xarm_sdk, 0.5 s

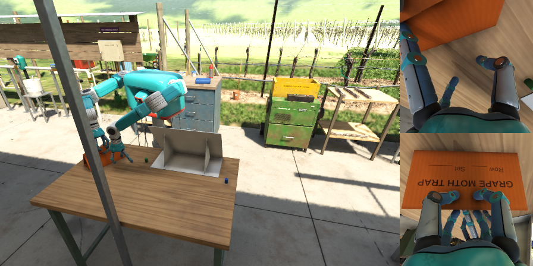R 509 17 99, 3 23 -97, -60 78 16, 41, tips 0 -26 123, 26 0 122, 0 28 123, -27 0 123. L 491 137 50, 4 -12 -99, -95 -30 0, 50, tips 0 32 123, 98 0 107, 0 -31 123, -96 0 109. Base. Camera 1036 1110 762, -73 -49 -48, -56 83 -1
right.set_servo_cartesian([508.6, 17.1, 99.4, 170.5, 9.5, -143.9])
right.set_gripper_position(275)
right.move_thumb(0.0, -26.2, 123.1)
right.move_index(25.8, 0.0, 122.0)
right.move_middle(0.0, 27.9, 123.3)
right.move_ring(-27.1, 0.0, 123.4)
left.set_servo_cartesian([491.2, 136.9, 50.0, 179.9, -7.5, -72.6])
left.set_gripper_position(335)
left.move_thumb(0.0, 31.8, 123.1)
left.move_index(97.6, 0.0, 107.2)
left.move_middle(0.0, -31.2, 122.9)
left.move_ring(-96.1, 0.0, 108.7)
base.move(0.0, 0.0, 0.0)

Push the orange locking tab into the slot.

right.set_servo_cartesian([507.4, 16.1, 87.4, 175.0, 4.8, -143.3])
right.set_gripper_position(257)
right.move_thumb(0.0, -26.1, 123.1)
right.move_index(22.9, 0.0, 123.9)
right.move_middle(0.0, 24.9, 123.4)
right.move_ring(-26.0, 0.0, 123.2)
left.set_servo_cartesian([492.6, 170.0, 55.2, 180.2, -10.3, -79.0])
left.move_thumb(0.0, 31.4, 123.0)
left.move_index(97.6, 0.0, 107.1)
left.move_middle(0.0, -30.6, 122.8)
left.move_ring(-95.7, 0.0, 109.1)
base.move(0.1, 0.0, 0.0)
